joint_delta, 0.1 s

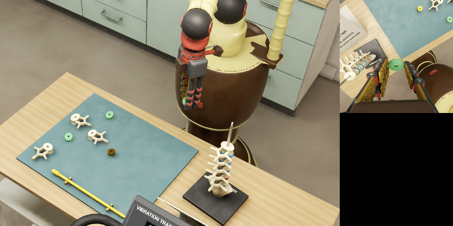R joints -16 1 20 99 -1 61 46, 515 135 341, -1 -1 -100, -50 -87 1, 37. Torso joints 196. Base. Camera 1500 678 1417, -60 -37 -72, -57 82 5

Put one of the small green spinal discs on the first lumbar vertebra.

R461518469449501562468495 B500500500
